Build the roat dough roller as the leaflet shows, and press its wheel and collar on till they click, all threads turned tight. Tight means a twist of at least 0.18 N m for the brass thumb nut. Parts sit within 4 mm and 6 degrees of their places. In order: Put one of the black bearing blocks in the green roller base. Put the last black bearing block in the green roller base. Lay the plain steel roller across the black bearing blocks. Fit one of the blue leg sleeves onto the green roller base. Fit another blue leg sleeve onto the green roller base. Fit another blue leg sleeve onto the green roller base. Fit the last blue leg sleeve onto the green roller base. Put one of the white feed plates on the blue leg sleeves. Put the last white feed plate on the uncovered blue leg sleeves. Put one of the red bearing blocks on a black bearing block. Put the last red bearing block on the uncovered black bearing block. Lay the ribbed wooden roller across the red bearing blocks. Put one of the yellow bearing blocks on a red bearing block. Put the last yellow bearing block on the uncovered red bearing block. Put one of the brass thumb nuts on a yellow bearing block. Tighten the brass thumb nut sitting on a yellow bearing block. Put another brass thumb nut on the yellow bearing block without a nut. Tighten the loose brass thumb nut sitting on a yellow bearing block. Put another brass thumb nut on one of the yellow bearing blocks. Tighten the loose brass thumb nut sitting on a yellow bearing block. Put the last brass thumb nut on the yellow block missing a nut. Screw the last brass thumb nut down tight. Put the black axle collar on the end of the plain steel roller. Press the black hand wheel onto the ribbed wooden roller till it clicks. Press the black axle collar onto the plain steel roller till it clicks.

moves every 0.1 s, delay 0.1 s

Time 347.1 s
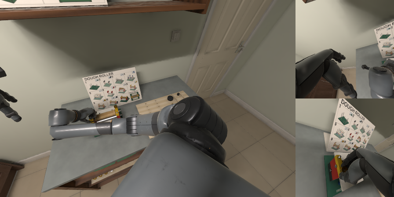C547 R405646340499600499536501593016t517531623i525563625m506563625r487542557e487607308 L380572304500600499580499440096t517513622i529394623m506393625r482393621e388532201 E447547

hold
Rt501510497i500495498m500493497
R502499498500496500500t500501500i500499500m500499500
R502499499500484500500t500499500i500501500m500501500
R502499499500464500500t500498500i500501500m500501500
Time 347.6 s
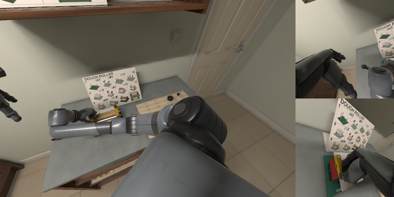C547 R405646339499600500535501594017t518530623i525564625m506564625r487542557e487607309 L380572304500600499580499440096t517513622i529394623m506393625r482393621e388532201 E447547

R502500499500449500500t499498500i500501500m500502500e546508530
R502500499500444500500t499498500i500501500m500502500
R502500499500443500500t499496500i500504500m500505500r500499503
R501500499500443500500i500504499m500503499r500499505e542489533
R501500499500443500500r500499505
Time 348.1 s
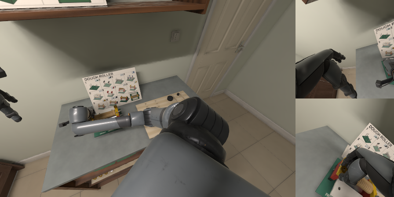C547 R405646340500600500451500587024t517526624i525567625m506567625r487542557e508609322 L380572304500600499580499440096t517513622i529394623m506393625r482393621e388532201 E447547

R501500500500443500500i500501500r500499506
R501499501500445501500r500499505
R500499501499448501500
R500499502499450500500
R499499502500451500500
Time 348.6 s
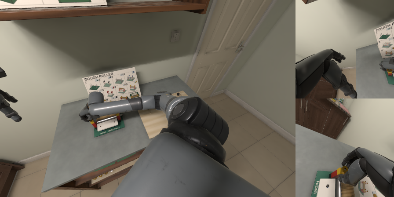C547 R405646340500600501400500502029t517524623i526570625m506569624r487540566e519596339 L380571304500600499580499440096t517513622i529394623m506393625r482393621e388532201 E447547

R499498501500451501500
R499499501499449500500
R499498501499445500500
R498498500499444500500
R498499499500446500500
